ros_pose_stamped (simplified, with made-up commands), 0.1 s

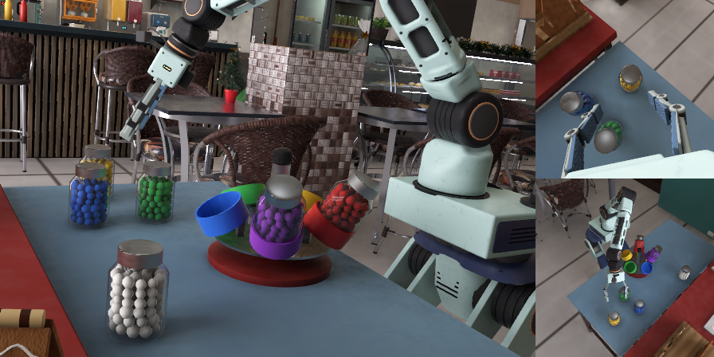R 550 -403 177, 35 -29 -89, -51 -86 8, 98. Base. Camera 941 788 383, -51 -83 -23, -86 50 11
pose: {position: {x: 0.5499, y: -0.4026, z: 0.1769}, orientation: {x: 0.940, y: -0.247, z: 0.214, w: 0.100}}
gripper: {position: 0.0975}
base: {forward: 0.0000, left: 0.0000, turn_left: 0.000}

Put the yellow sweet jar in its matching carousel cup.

pose: {position: {x: 0.5614, y: -0.4378, z: 0.1585}, orientation: {x: 0.921, y: -0.296, z: 0.239, w: 0.086}}
base: {forward: -0.0001, left: -0.0002, turn_left: 0.000}
